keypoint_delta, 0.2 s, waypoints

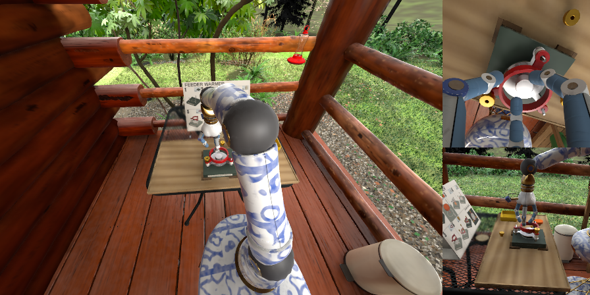R -42 515 501, -1 100 1, 100 1 -5, 39, tips 0 -27 146, 24 14 147, -24 14 146. Camera 1377, 0 73 69, 100 0 0

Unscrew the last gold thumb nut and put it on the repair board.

R484498464504500525498500471t500500500i500500500m500500500
